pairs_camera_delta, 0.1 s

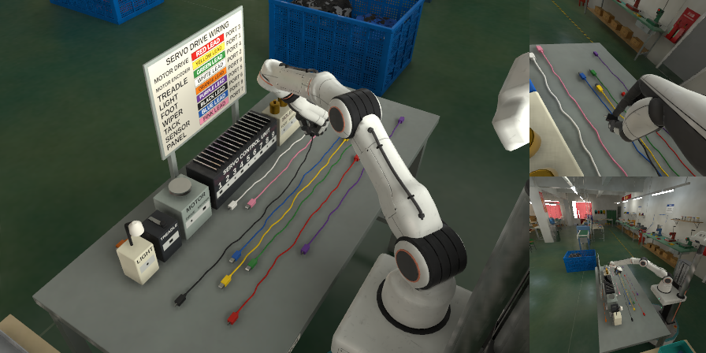R 166 -158 1648, 2 61 80, 100 6 -7, 2, tips 22 50 176, 23 81 177, 9 64 89, -14 61 79, -32 59 72. Base. Camera 1095, -1 -74 -67

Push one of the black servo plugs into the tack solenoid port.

position x=+6 y=-10 z=+8 rotation rx=-0.3 ry=-7.5 rz=-5.3 grip=-2 thumb thumb_x=+2 thumb_y=+17 thumb_z=-5 index index_x=+3 index_y=-16 index_z=-6 middle middle_x=+0 middle_y=+0 middle_z=+0 ring ring_x=+0 ring_y=+0 ring_z=+0 little little_x=+1 little_y=+0 little_z=+0 | base forward=+0 left=+0 turn_left=+0.0
